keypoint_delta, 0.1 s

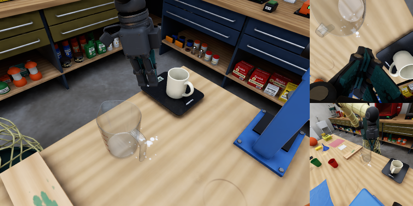R -2 321 398, 21 98 -7, 22 2 97, 0. Camera 544, 4 72 70, 100 -5 0

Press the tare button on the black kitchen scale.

R494510555511497494513496494
